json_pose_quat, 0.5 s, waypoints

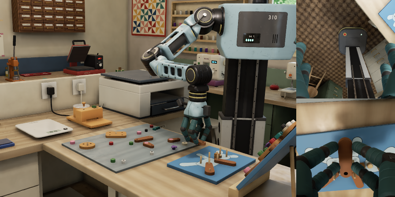R 438 -285 77, 0 0 -100, -68 74 0, 18, tips 19 -18 130, 19 17 130, -19 16 130, -19 -16 130. L 396 112 414, 0 0 -100, 0 -100 0, 112, tips 19 66 131, 19 -66 131, -19 -66 131, -19 66 131. Base. Camera 1587 -414 455, -98 -3 -21, -3 100 2
{"right": {"position": [0.438, -0.285, 0.077], "rotation": [0.002, -0.364, 0.932, -0.001], "gripper": 0.018, "thumb": [0.019, -0.018, 0.130], "index": [0.019, 0.017, 0.130], "middle": [-0.019, 0.016, 0.130], "ring": [-0.019, -0.016, 0.130]}, "left": {"position": [0.396, 0.112, 0.414], "rotation": [0.000, -1.000, -0.001, 0.001], "gripper": 0.112, "thumb": [0.019, 0.066, 0.131], "index": [0.019, -0.066, 0.131], "middle": [-0.019, -0.066, 0.131], "ring": [-0.019, 0.066, 0.131]}, "base": [0.000, 0.000, 0.000]}

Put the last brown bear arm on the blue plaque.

{"right": {"position": [0.435, -0.256, 0.063], "rotation": [0.003, -0.290, 0.957, 0.002], "gripper": 0.003, "thumb": [0.019, -0.013, 0.129], "index": [0.019, 0.009, 0.128], "middle": [-0.019, 0.009, 0.128], "ring": [-0.019, -0.009, 0.128]}, "left": {"position": [0.396, 0.113, 0.414]}}
